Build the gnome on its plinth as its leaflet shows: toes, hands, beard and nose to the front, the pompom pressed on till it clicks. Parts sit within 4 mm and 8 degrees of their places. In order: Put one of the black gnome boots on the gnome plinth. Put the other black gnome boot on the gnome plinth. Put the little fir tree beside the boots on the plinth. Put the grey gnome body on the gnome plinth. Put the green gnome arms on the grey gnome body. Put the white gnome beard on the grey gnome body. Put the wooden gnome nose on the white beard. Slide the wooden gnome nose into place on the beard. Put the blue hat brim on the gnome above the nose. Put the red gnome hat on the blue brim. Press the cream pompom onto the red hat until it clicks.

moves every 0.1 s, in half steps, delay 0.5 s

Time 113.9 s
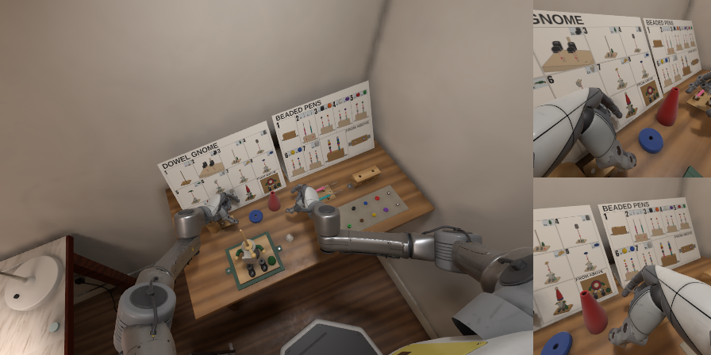C557 R503723365439577520530500595042t512511634i516591635m507547580r489544571e608675297 L451725358553585503505500400047t512493634i516406636m507453580r489456571e430636256

R474466405500494500500e492510480
R474466405500494500500e487512475
R474468405e484514472
R473468408500494500500e483514475
R476470413e482512478
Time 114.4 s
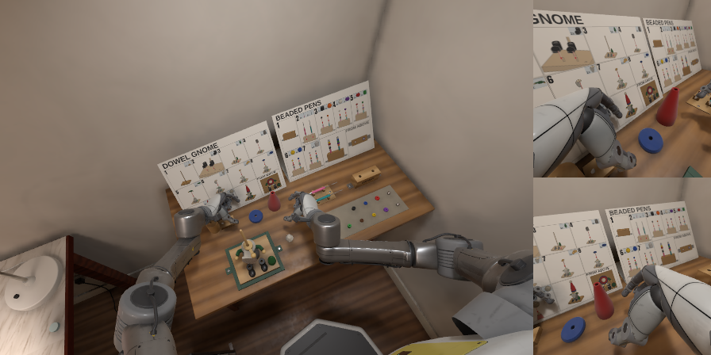C557 R501719356438577518528500596042t512511634i516591635m507547580r489544571e608677292 L451725358553585503505500400047t512493634i516406636m507453580r489456571e430636256

R481476431500496500500
R486484451500496500500
R493492472
hold
hold
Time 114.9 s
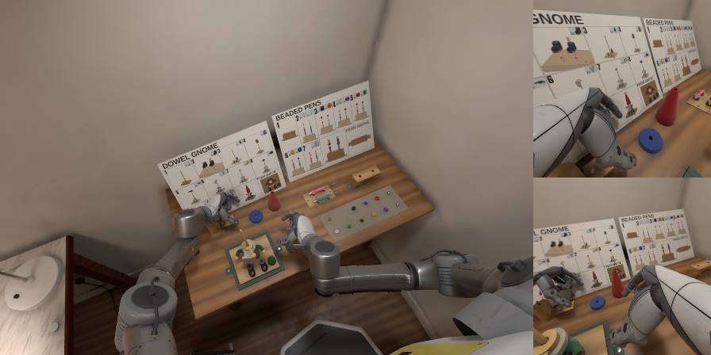C557 R494709329438577515523500597042t512511634i516591635m507547580r489544571e605681283 L451725358553585503505500400047t511493634i516406636m507453580r489456571e430636256

hold
R482510500
R465522502
R454534506
R452538507e456502516
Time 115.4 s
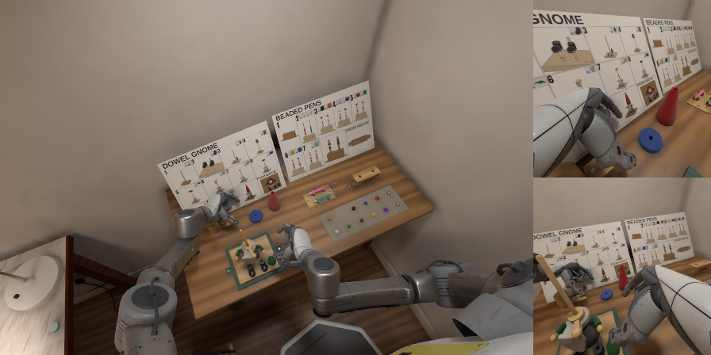C557 R491705318437577514521500598042t512511634i516591635m507547580r489544571e603683279 L451725358553585503505500400047t511493634i516406636m507453580r489456571e430636257

R462534506e468500516
R482528505e484498513
R496514505e496496513
R504504507
R505500509
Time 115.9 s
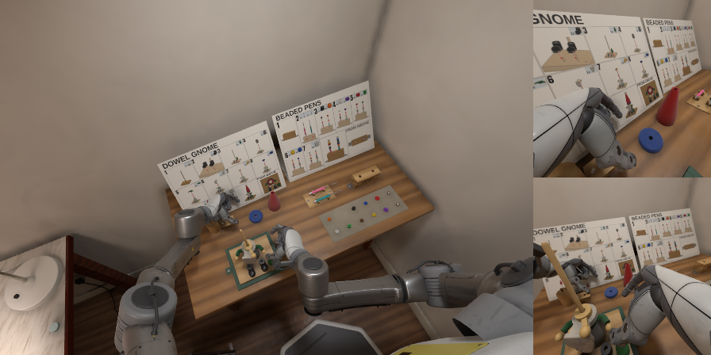C557 R484711320437577513521500598042t512511634i516591635m507547580r489544571e597684279 L451725358553585503505500400047t511493634i516406636m507453580r489456571e430636257

R505500509
R502500508
R504500507
hold
R501498497
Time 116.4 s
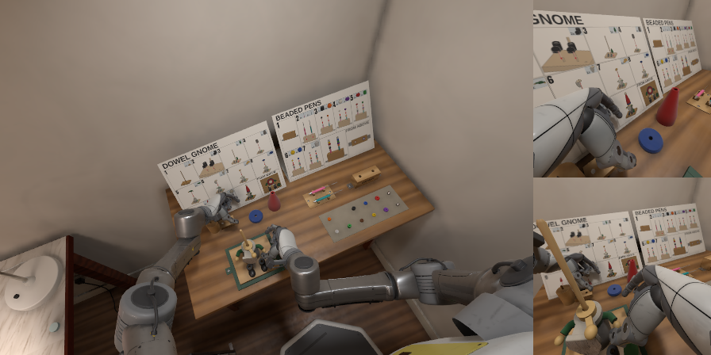C557 R480716322437577513521500598042t512511634i516591635m507547580r489544571e593684280 L451725358553585503505500400047t511493634i516406636m507453580r489456571e430636257

R502490486
R502480474
R504466460
R501456450e495504491
R490460437e484506486
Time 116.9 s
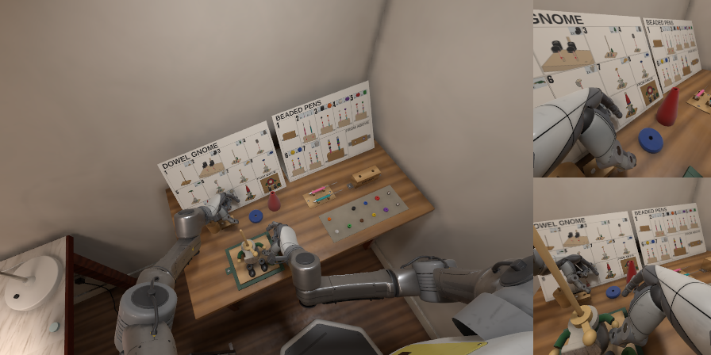C557 R481716325437577513521500598042t512511634i516591635m507547580r489544571e594684282 L451725358553585503505500400047t512493634i516406636m507453580r489456571e430636257

R481470431e473508478
R481478440e476506479
R486484455e482504487
R492492475e490502498
Re496500506
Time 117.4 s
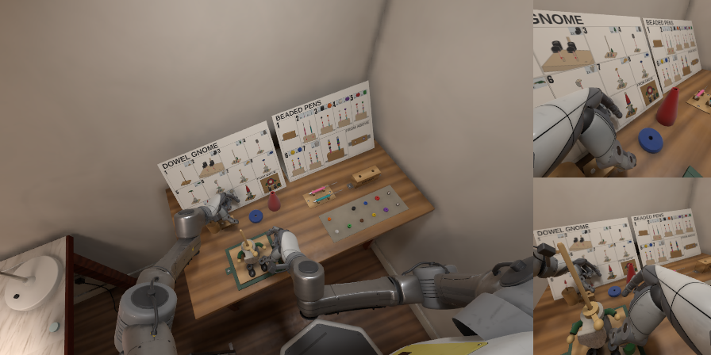C557 R482708316437577514521500598042t512511634i516591635m507547580r489544571e594685278 L451725358553585503505500400047t512493634i516406636m507453580r489456571e430636256

hold
hold
R496502500500508500500t500499500i500501500
R490502503500518500500t499495500i500505500
R486502507500526500500t499494500i500506500
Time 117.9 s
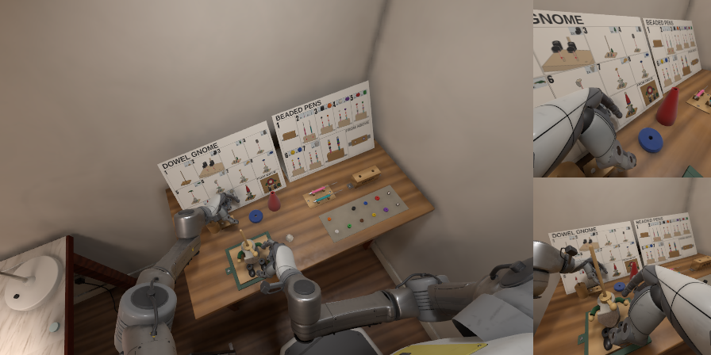C557 R478703305437577514521500598042t512511634i516591635m507547580r489544571e589687272 L451725358553585503505500400047t511493634i516406636m507453580r489456571e430636257

R480504510500532500500e443500482
R480504513500536500500e435498482
R478504514500538500500e429496480
R480504513500538500500e426494484
R480506513502538499500e428490501
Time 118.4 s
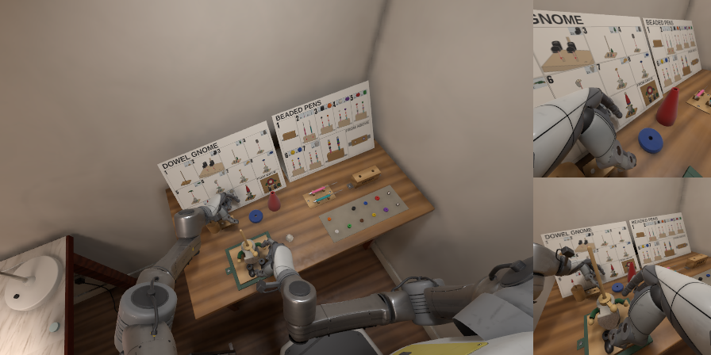C557 R477703306438577518529500596046t512508634i516594635m507547580r489544571e586687270 L451725358553585503505500400047t512493634i516406636m507453580r489456571e430636257

R480510513502534499500e436486519
R481516512499528498500e446484530
R485524510499516498500e466486540
R490528507e486490543
R499522503e501496538
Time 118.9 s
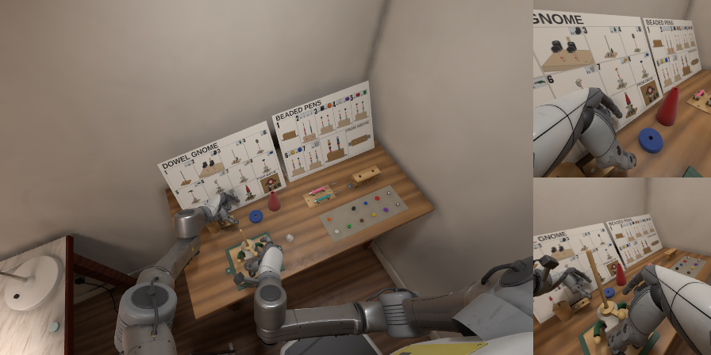C557 R472705311447577537559501581051t511505634i516597635m507547580r489544571e569687263 L451725358553585503505500400047t512493634i516406636m507453580r489456571e430636257

R506512499e507498528
R510504497e510500520
R509500495
R507500496500500500500
R502500495
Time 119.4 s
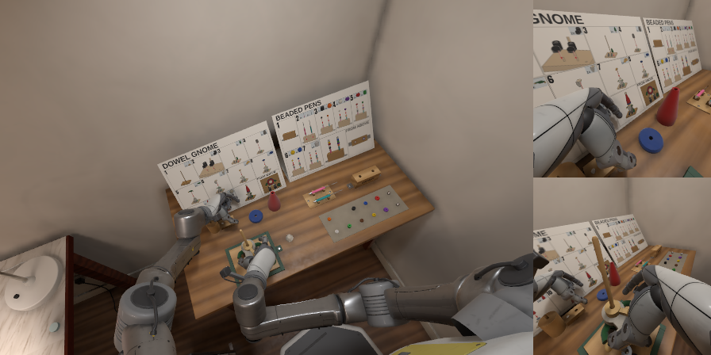C557 R469710315455577546571500570051t511505634i516597635m507547580r489544571e558684269 L451725358553585503505500400047t512493634i516406636m507453580r489456571e430636257

R495494482
R492488466e488496508
R490486458e485492519
R491488464e485490523
R494492479e489494517
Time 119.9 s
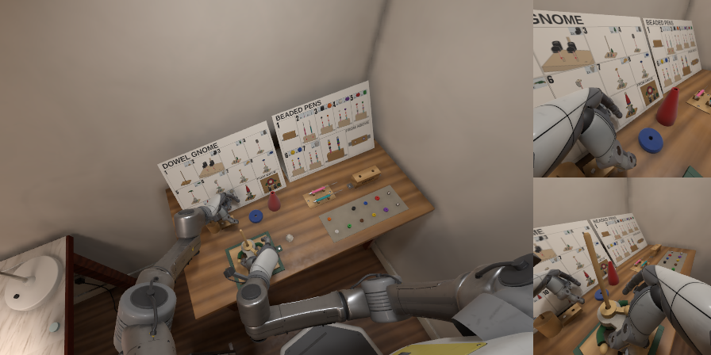C557 R471711315455577546571500570051t511505634i516597635m507547580r489544571e560684271 L451725358553585503505500400047t512493634i516406636m507453580r489456571e430636257

R497498490e497498511
Re500498509
hold
R500500496
R497500490e497498511
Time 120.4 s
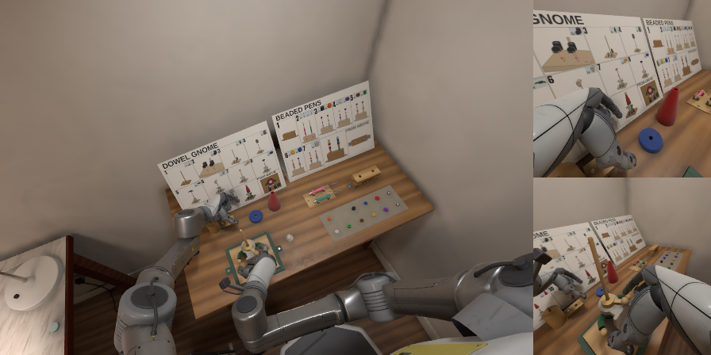C557 R469708307455576546571500570051t511505634i516597635m507547580r489544571e557683272 L451725358553585503505500400047t512493634i516406636m507453580r489456571e430636257

R493500486e491496514
R489500483e488494515
R491502482e488492515
R492500484e490492516
R494500488e491494518
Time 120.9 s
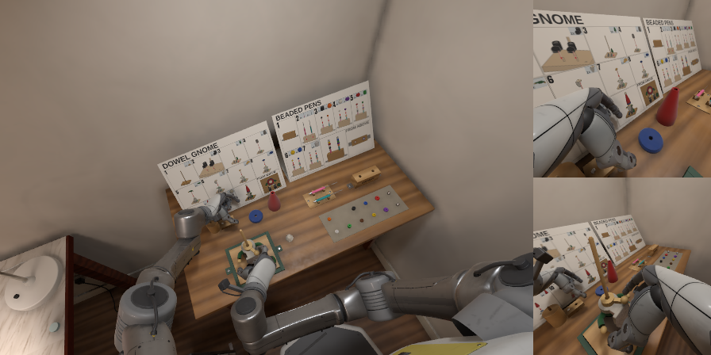C557 R469708307455577546571500570051t511505634i516597635m507547580r489544571e557683273 L451725358553585503505500400047t512493634i516406636m507453580r489456571e430636257

Re494496514
R501500497
R513498504500494500500e524506508
R527496513500488500500e550512506
R534498518500476500500e571516506
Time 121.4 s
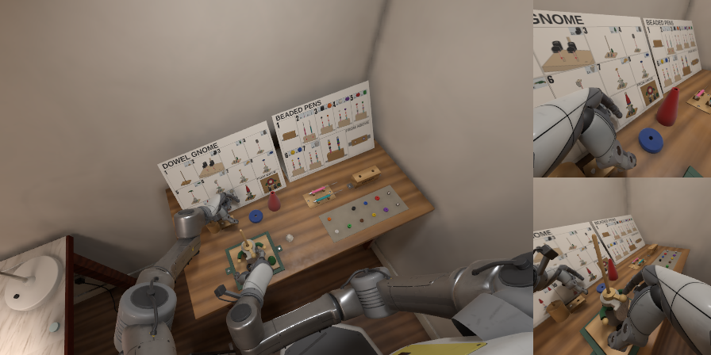C557 R466708303455576546571500570051t511505634i516597635m507547580r489544571e554682275 L451725358553585503505500400047t511493634i516406636m507453580r489456571e430636257

R532502519500466500500e583516509
R531506520501462502500
R528506519503462501500
R528506519503462501500
R527508518500464500500
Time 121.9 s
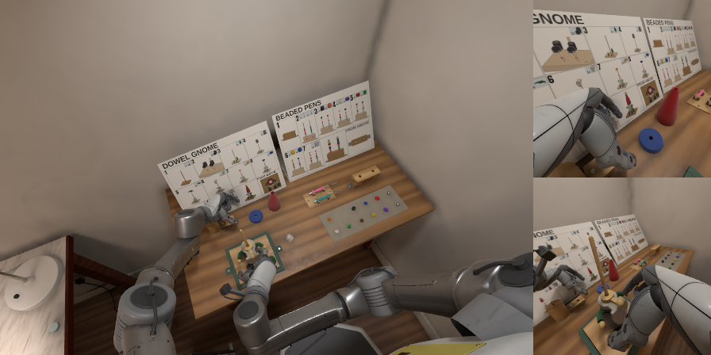C557 R470708305452577542567500575051t511505634i516597635m507547580r489544571e558683275 L451725358553585503505500400047t512493634i516406636m507453580r489456571e430636257

R520518512500472500500
R513528507500482500500e542484537
R506532499500490500500e523490524
R501526493e510496511
R498516487e501500502
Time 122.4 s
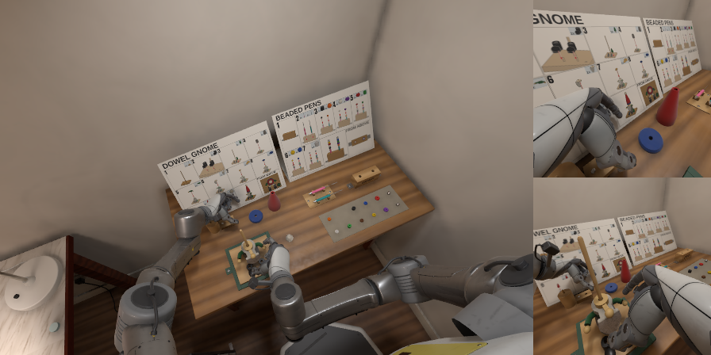C557 R477709310441577524538500593051t511505634i516597635m507547580r489544571e579684283 L451725358553585503505500400047t512493634i516406636m507453580r489456571e430636257

R498504487e498498501
R498500492e500498504
R500498496e502498508
R504488503e505496513
R511472508e512492519
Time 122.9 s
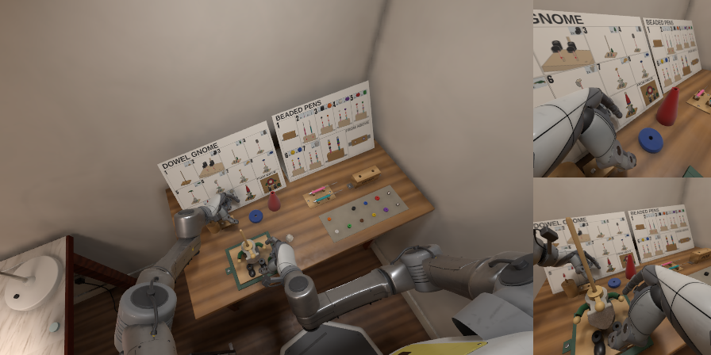C557 R479716311438577517526500597051t511505634i516597635m507547580r489544571e589682289 L451725358553585503505500400047t512493634i516406636m507453580r489456571e430636256

R528460502e526490516
R542458490e537492510
R545468483e541494506
R537480485e536494504
R522492491e523494506
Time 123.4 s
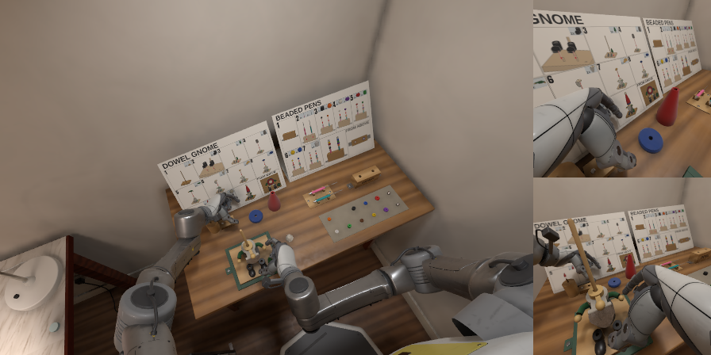C557 R480714310438577517526500596051t511505634i516597635m507547580r489544571e589682288 L451725358553585503505500400047t512493634i516406636m507453580r489456571e430636257

hold
hold
hold
R482510500
R464520505
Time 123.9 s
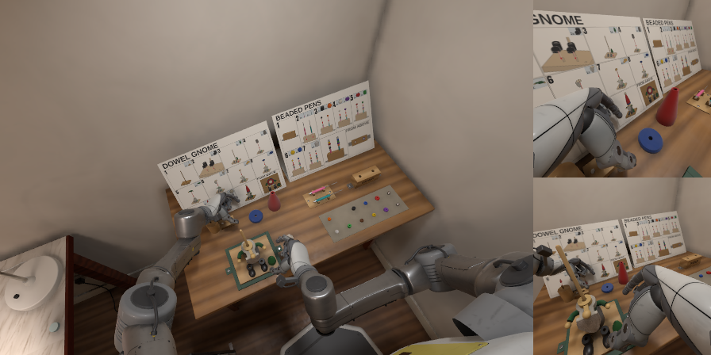C557 R490706309438577516526501596051t511505634i516597635m507547580r489544571e597681289 L451725358553585503505500400047t511493634i516406636m507453580r489456571e430636256

R453530509
R454536508e463498510
R468534503e476498510
R486530498501500502500e490498507
R497520490
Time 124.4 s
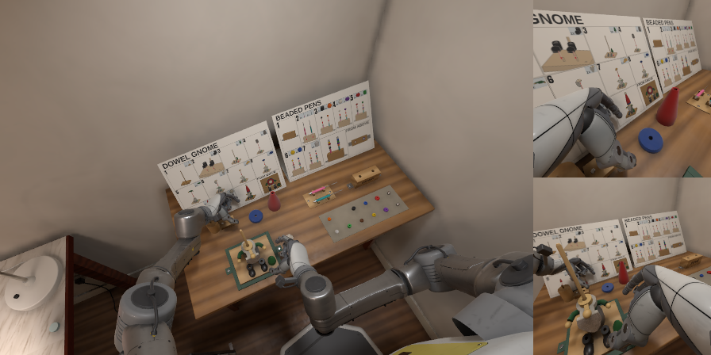C557 R487707309438577517526500596051t511505634i516597635m507547580r489544571e597681289 L451725358553585503505500400047t512493634i516406636m507453580r489456571e430636256

R500506487
R499500485
R499500485
hold
R500498496
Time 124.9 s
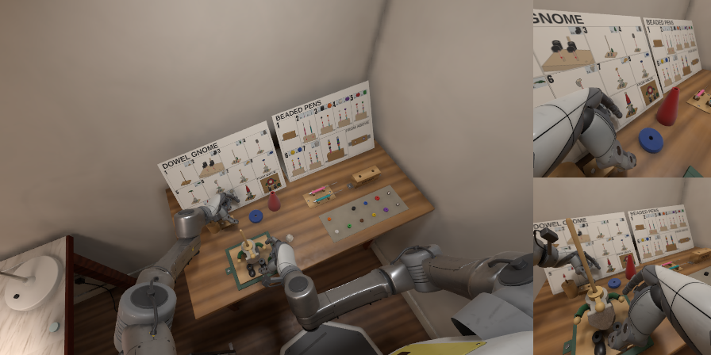C557 R479715311438577517527500596051t511505634i516597635m507547580r489544571e589682289 L451725358553585503505500400047t512493634i516406636m507453580r489456571e430636256

R504486503
R512472505
R529462499e524492517
R542458490e536490513
R545466486e540492509
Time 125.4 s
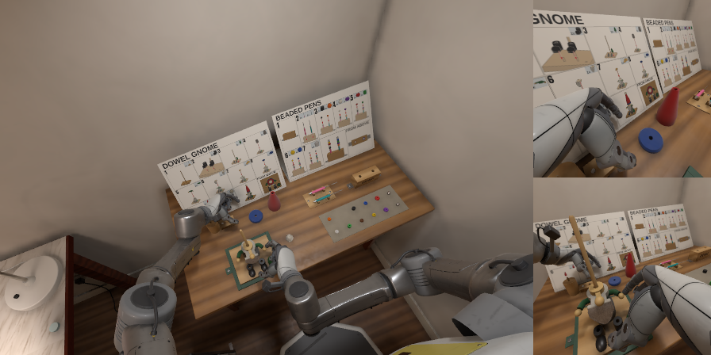C557 R479716308438576517526500596051t511505634i516597635m507547580r489544571e589683287 L451725358553585503505500400047t512493634i516406636m507453580r489456571e430636256

R539480484e536492504
R524494490
hold
hold
hold
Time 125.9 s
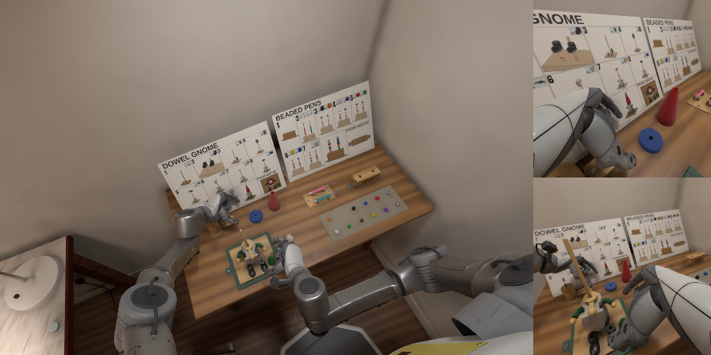C557 R486707308438576517526500596051t511505634i516597635m507547580r489544571e594682288 L451725358553585503505500400047t511493634i516406636m507453580r489456571e430636257

R504506516t500502500i500497500 L524510490
R508512538t501505500i500494500 L547520491
R517518563500502500500t501505500e524478542 L569534494498502501500
R520522578t500503500e527472549 L573542494
R520524587500502500500t500507500i500493500m500500497r500500498e528470551 L555546490497500499500
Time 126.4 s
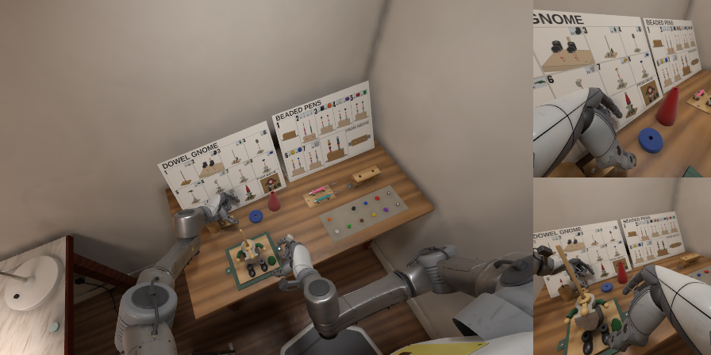C557 R490706307438576517526500596051t511505634i516597635m507547580r489544571e598681288 L451725358553585503505500400047t512493634i516406636m507453580r489456571e430636257

R519526585t500501500i500499500m500501500r500500501e526470545 L530542484e584544515
R520526587502502499500m500500501r500500501e523470544 L514518488e565524516
R521524588502502499500t500498500e520470544 L507498492503500501500e538510512
R521526590e517470543
R522526592500502500500e512472541 L503494485500500500500
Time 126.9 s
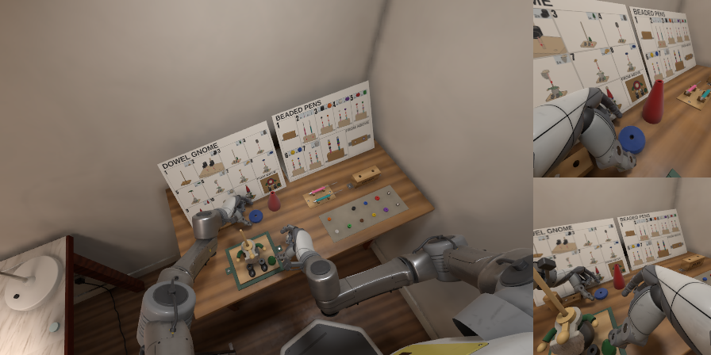C557 R493710320438576517527500596044t512509634i516592635m507547580r489544571e603678294 L463732358553585502504500400047t511493634i516406636m507453580r489456571e438641258

R521524590e508474537
R521524584502502499500e501476533
R519520567502502499500
R513512547
R508506525
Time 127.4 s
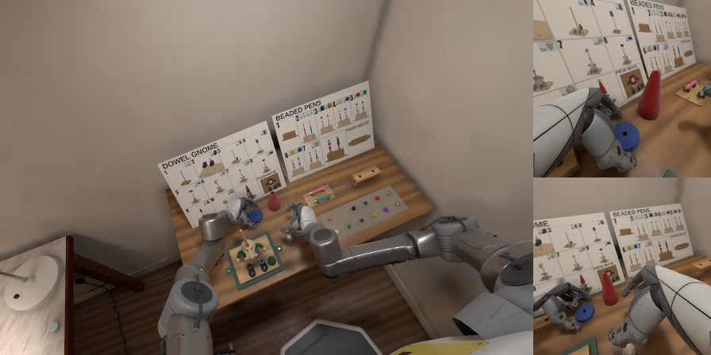C557 R499718346438577518528500596042t512511634i516591635m507547581r489544572e608671304 L467738359554584501504499400048t511493634i516406636m507453580r489456571e447646260

hold
hold
hold
hold
hold
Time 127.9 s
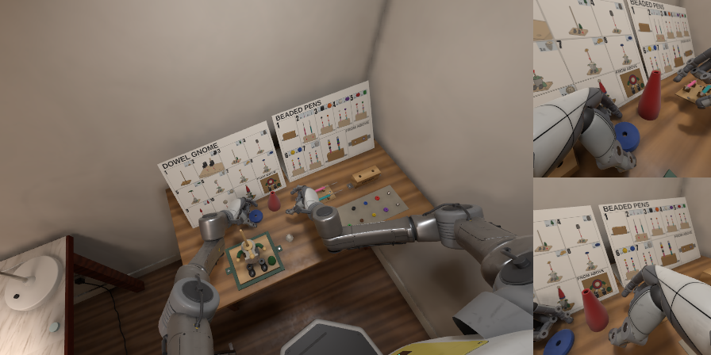C557 R503723365438576519530500595042t512511634i516591635m507547581r489544572e610666310 L467738359554584501504499400048t511493634i516406636m507453580r489456571e447646260

Lt501496500i500502500
Lt501494500i500504500
Li500504500
Lt501496500i500505500
Lt501496500i500505500
Li500505500
Li500505500
Li500505500
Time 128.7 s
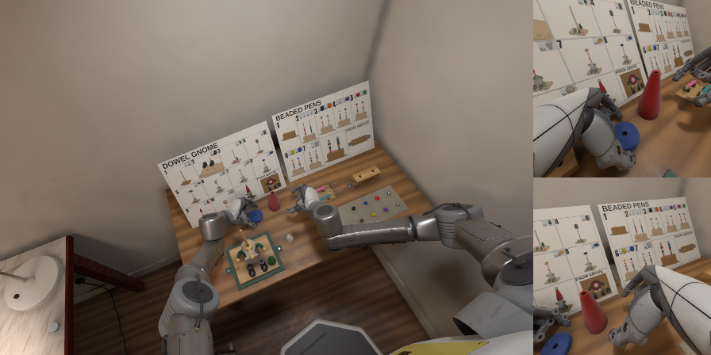C557 R504723365439576519530500595042t512511634i516591635m507547581r489544572e610666311 L467738359554584501504499400042t512489634i516408636m507453580r489456571e447646260

Lt500498500i500501500
Lt500499500i500503500
Lt500494500i500507499m500500498r500500498
Lt500490499i501511498m500500496r500500497
Lt500490499r500500497
Lt501488499i501511499m500500497r500500497
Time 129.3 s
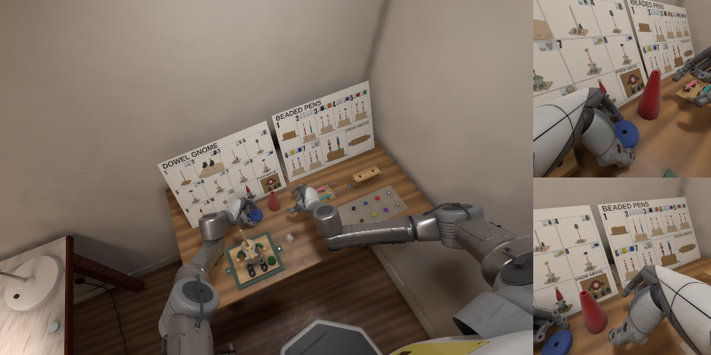C557 R504723365439576519530500595042t512511634i516591635m507547581r489544572e610666311 L467738359554584501504499400035t513485634i516416636m507453580r489456571e447646260

Lt501488499m500500497r500500497
Lt501488499m500500497r500500497
Lt501488499m500500497r500499497
Lt500488498m500500497r500499497
Lt500488498m500500497r500499497
L502492477498498501500t500489498i501512498m500500497r500499497e501510493
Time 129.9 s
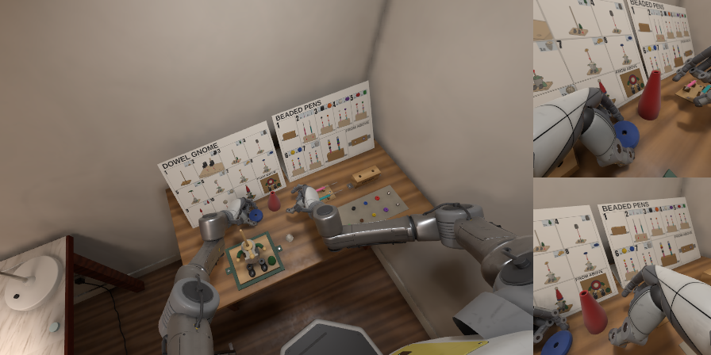C557 R504723365439576519530500595042t512511634i516591635m507547581r489544572e610666311 L467738359554584501504499400033t513485634i517417635m507453576r489456568e447646260

L503474483501498502500t500489499m500499497e482504487
L498458487t500489499r500499498e470490490
L486446482502494499500t500488499m500499499
L470434473500486500500t500488499i501511499m500499499
L451426462500478500500t500487499
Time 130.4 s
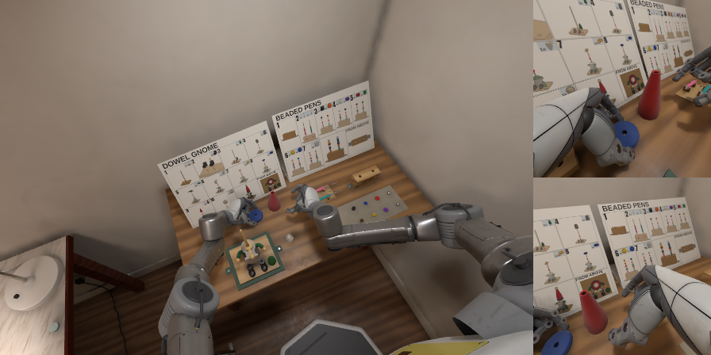C557 R504723365439576519530500595042t512511634i516591635m507547581r489544572e610666311 L467738359554584501504499400033t513484634i516417636m507453571r489455563e447646260

L440424452501474497500t500488499
L436426445501474497500t500488499i501511498
L436428445501472497500t500488499
L439430446499472498500t500488499
L444428443499470498500t500488498
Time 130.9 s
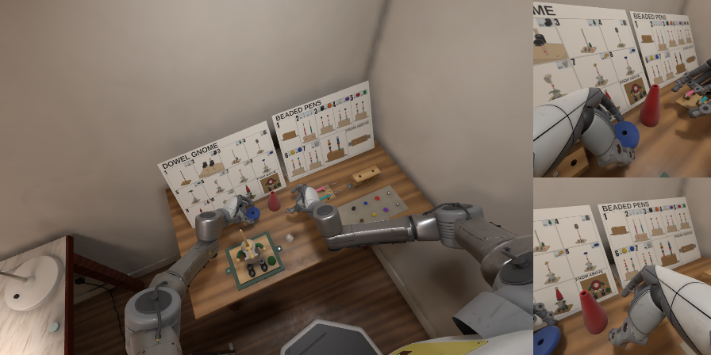C557 R504723365439576519530500595042t512511634i516591635m507547581r489544572e610666311 L465729357552585504508500400034t513485634i516418635m507452568r489454560e429638254

L461424437499470498500t500488498
L482422430499468498500t500488499
L507422427499468498500t500488499
L527426425499470498500t500488499e481460476
L540430425499472498500t500488499e487464488
